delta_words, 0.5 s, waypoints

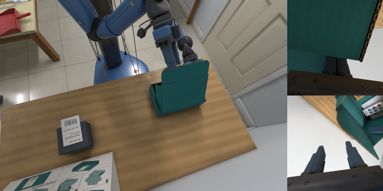R 127 405 270, 38 62 -68, 42 54 73, 50. L 305 595 281, 30 19 -93, 95 2 31, 6. Base. Camera 699, 5 93 35, 100 -6 0

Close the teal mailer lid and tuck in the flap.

R right 53 down 17 near 34 tipaway 3 ccw 10 tipleft 17 L right 1 down 2 near 1 tipaway 0 close 6 B500500500
